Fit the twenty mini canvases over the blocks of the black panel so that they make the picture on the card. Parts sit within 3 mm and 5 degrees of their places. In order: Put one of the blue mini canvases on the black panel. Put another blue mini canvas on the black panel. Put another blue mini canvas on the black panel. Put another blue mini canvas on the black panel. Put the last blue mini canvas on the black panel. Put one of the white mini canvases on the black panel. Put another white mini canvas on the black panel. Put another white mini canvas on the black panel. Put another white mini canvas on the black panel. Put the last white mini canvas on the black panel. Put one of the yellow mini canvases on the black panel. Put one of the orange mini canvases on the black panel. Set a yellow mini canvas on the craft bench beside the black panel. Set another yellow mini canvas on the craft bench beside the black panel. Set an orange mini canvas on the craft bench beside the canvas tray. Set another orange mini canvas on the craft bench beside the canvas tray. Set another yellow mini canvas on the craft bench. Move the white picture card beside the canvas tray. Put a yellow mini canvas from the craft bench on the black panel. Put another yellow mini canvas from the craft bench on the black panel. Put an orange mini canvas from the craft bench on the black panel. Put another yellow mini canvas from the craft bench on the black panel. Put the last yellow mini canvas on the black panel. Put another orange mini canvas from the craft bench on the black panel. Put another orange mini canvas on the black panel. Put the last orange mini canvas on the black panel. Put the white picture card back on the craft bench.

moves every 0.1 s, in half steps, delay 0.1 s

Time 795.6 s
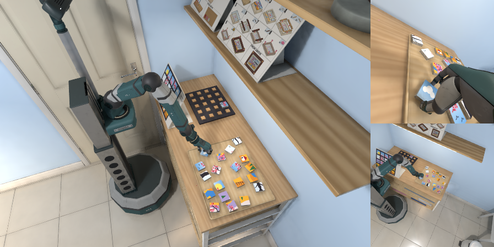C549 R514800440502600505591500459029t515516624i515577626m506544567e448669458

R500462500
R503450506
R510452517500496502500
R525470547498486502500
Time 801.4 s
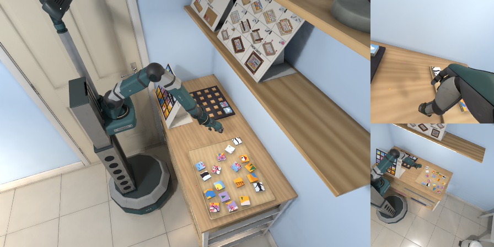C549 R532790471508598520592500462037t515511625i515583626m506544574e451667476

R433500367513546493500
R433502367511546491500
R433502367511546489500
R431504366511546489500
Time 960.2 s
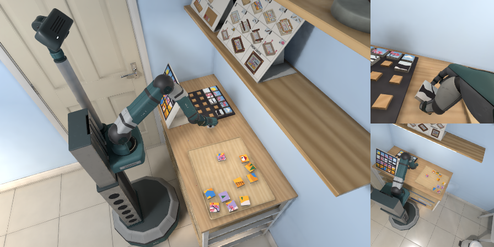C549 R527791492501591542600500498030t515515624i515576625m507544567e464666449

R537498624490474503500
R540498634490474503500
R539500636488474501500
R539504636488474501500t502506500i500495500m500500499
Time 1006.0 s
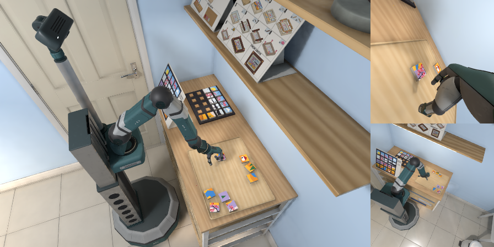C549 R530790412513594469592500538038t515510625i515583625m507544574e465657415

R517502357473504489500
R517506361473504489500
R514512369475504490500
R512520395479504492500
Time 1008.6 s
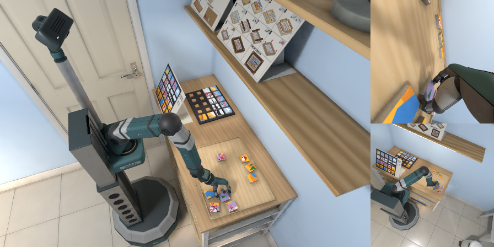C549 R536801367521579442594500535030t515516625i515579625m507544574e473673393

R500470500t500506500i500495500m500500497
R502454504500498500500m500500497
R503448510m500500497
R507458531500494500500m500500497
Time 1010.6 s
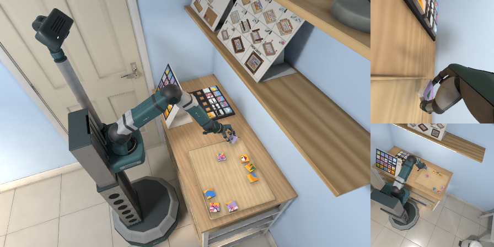C549 R560790462552578466554500584029t515517624i515578625m507544567e473673439

R531500642500480500500
R529502637500482500500
R528508629502484500500
R524524607502488500500
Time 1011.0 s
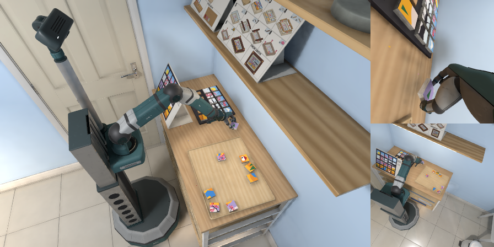C549 R566790490556579473542501591029t515517624i515578625m507544567e474682451

R515550574502492500500
R508558541504500504500
R504546516509510515500
R506524505514522525500
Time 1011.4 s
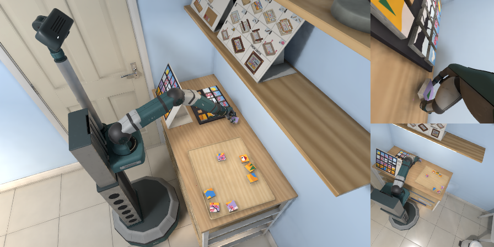C549 R570799506556580477537501593029t515517624i515578625m507544567e475696458

R506508501521534534500t499505500i501494500
R508500499526544539500
R508498497530552539500
R509498495533558537500
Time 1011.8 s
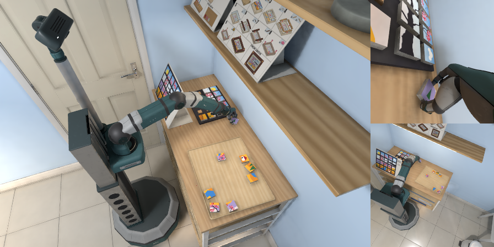C549 R570802507531593479557499582029t514517625i515578626m507544567e477702458

R509500495537562534500
R507500493540566528500
R505502492544566522500
R503502490547566516500
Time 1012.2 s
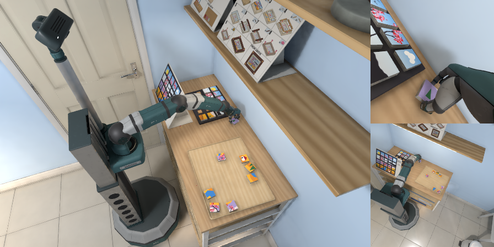C549 R571802507502600497587500550029t514516625i515578626m507544567e478705456

R501502490547564512500t502505499i500495499
R499504490545556508500
R499504492538544504500
R499502494528530501500
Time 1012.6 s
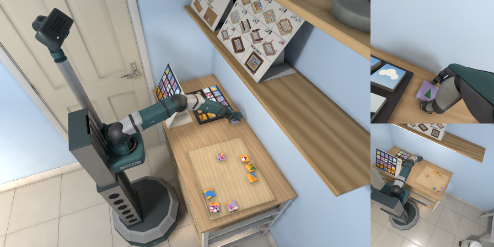C549 R571802506498595530600500507029t515516624i515577625m507544567e479702454

R500502498516516500500
hold
hold
Rt500504500i500497500
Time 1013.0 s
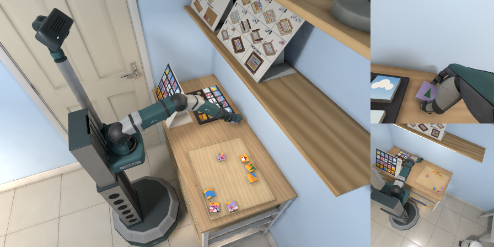C549 R571802506503591542600500493029t515517624i515577625m507544567e479700453

Rt500501500i500499500
Rt500499500i500501500
Rt500497500i500503500
Rt500495500i500504500
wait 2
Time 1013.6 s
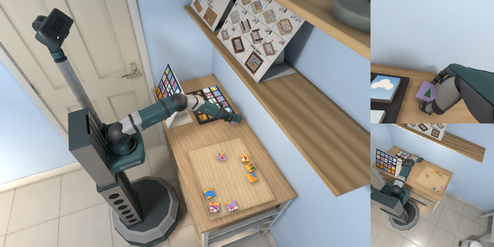C549 R571802506503591542600500493034t515514624i515581625m507544567e479700453

Rt500497500
R500498498
R500482498
R500462498m500500501
R498442498m500500504
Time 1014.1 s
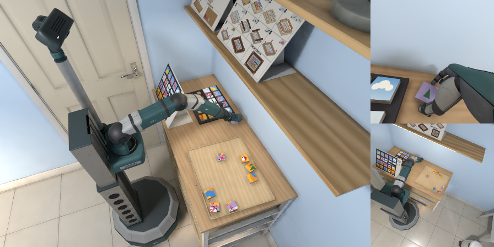C549 R571800506503591542600500493038t515510624i515582625m507544567e479699453

R497438490498498500500t500501500m500500505
R493456463490496501500m500500505
R488482431484494502500i500501500m500500504
R483496400476490502500
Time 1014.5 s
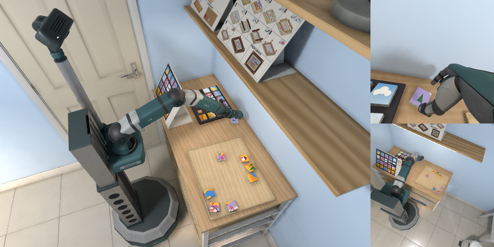C549 R570790501502592538600500495037t515511624i515582625m507544572e477689451

R479498380472484501500
R478496367468482499500
R478498365468480499500
R477500365468480499500
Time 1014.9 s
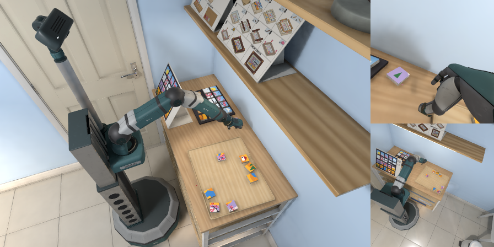C549 R566790475500598520600499506037t515511624i515583625m507543574e476680442

R477500365468478497500
R477500363468478497500
R475500361468478495500
R475500361469480493500
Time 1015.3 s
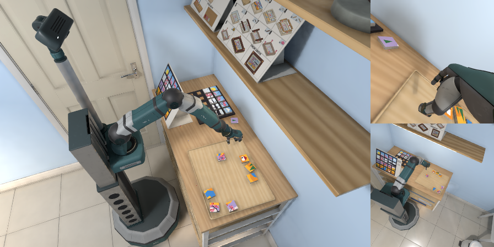C549 R561790448501600497598499521037t515511624i515583625m507543574e475672431

R475500361469482493500
R475502361469484493500
R475502361469486491500
R473502361471490489500
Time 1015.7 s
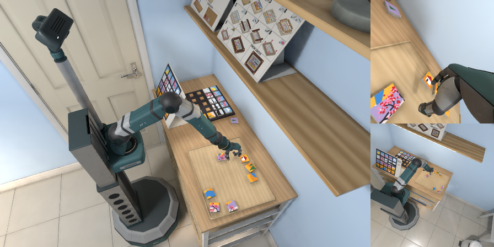C549 R556790419509597476594500533037t515511624i515583625m507543574e473668420

R473502361471492489500
R473504361471494489500
R475504361469496489500
R473504359471500489500
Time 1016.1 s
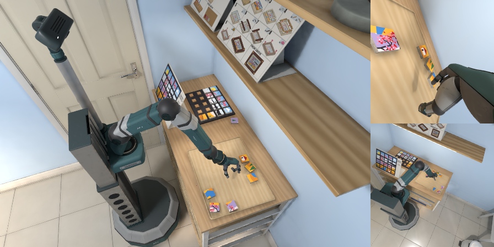C549 R551790391518589457592499538037t515511624i515583625m507543574e472666408

R473504361471502489500
R474510369471504489500
R477516381475504490500
R484522412481504492500
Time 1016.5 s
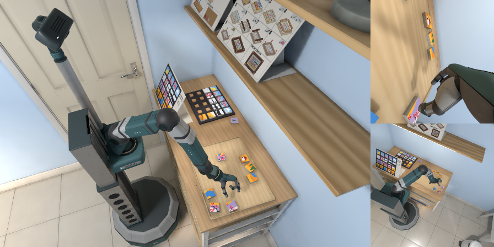C549 R546791364524577440593500537037t515511624i515583625m507543574e471669396

R489524447488502495500
R494518475494502497500
hold
hold
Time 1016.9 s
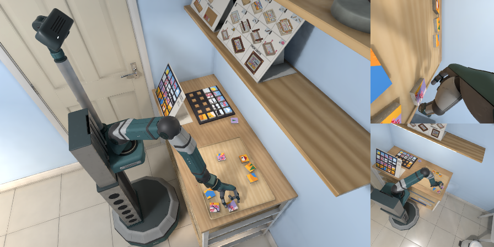C549 R545795354525571434594500535037t515511624i515583625m507543574e472674389

hold
R500512500498500500500
R500524500498498500500
R500532500496498500500
R500528500496498498500
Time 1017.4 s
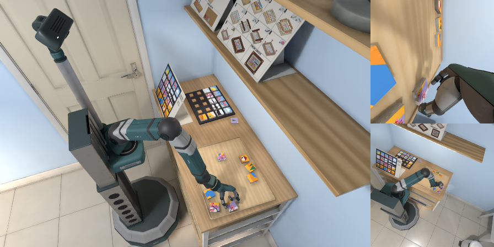C549 R545797354525571434593500536037t515511624i515583625m507543574e473676389

R500518502
hold
hold
hold
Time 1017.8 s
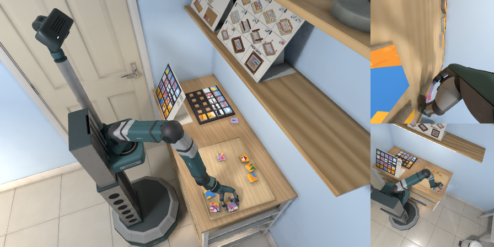C549 R545801354527569433593499537037t515511624i515583625m507543574e475680388

Rt500505500i501495500
hold
Ri500495500
Rt500504500i500495500
Ri500499500
Rt500502500i500497500
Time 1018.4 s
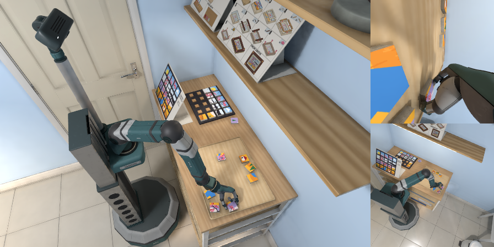C549 R545801354527569433593499537030t515515624i515578625m507543574e475680388

Rt500504500i500496500m500500497
hold
R500490500t500506499i500494499m500500497
R500472500m500500497
R500454502t500506499i501494499m500500497
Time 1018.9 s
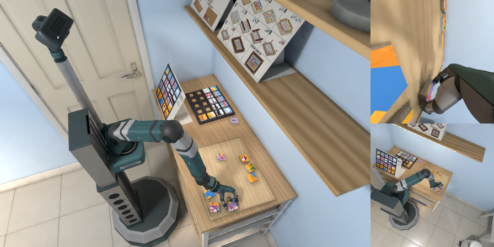C549 R545800354527569433593499537029t515516624i515577625m507544571e474679388

R499446508500498500500m500500497
R501456532500494502500
R502478566500488502500m500501498
R503494601500482500500
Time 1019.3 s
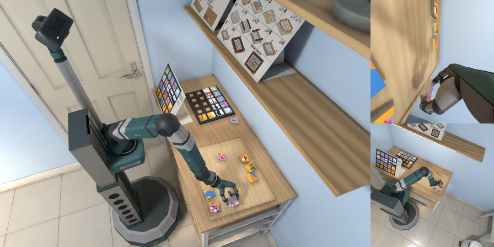C549 R545791358528569434592500539029t515516624i515577625m507544568e471671391

R503502623500478500500
R503500635500474500500
R505500641500472500500
R507500643500472500500
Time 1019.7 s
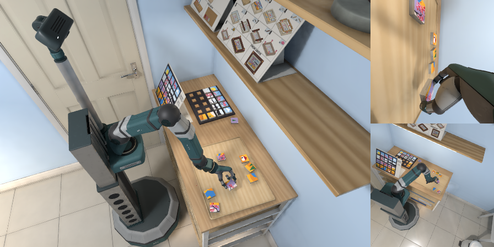C549 R546790383539569439584500554030t515516624i515577625m507545567e472669402

R505502643500472500500
R505500643500472500500
R505500643502472500500
R504500645502472500500
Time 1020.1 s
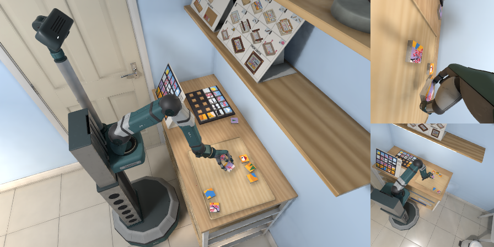C549 R547790412550569448572500569030t515516624i515577625m507545567e473668415

R504500645502472500500
R505500643500472500500
R505500643500472500500
R504502645500474500500
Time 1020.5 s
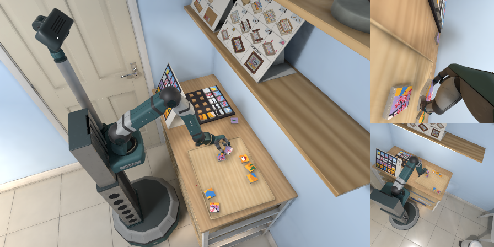C549 R548790440559569458557500582030t515516624i515577625m507545567e473668429

R504500645502474500500
R504500645502474500500
R502500645502476500500
R503500643500476500500
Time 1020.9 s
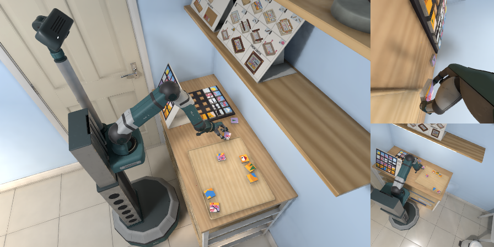C549 R550791469565569470542500591030t515516624i515577625m507545567e471671442

R503502641500478500500
R503518621502482500500
R501540593502486500500
R501554558502492502500
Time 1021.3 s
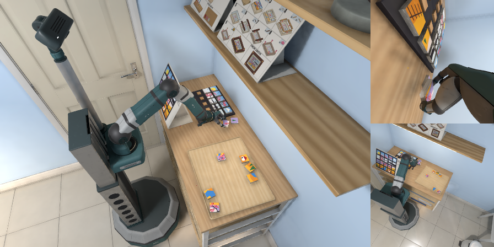C549 R551793495569569479529500596030t515516624i515577625m507545567e469677454

R499554528502500504500
R499538508503502506500
R498518502
hold
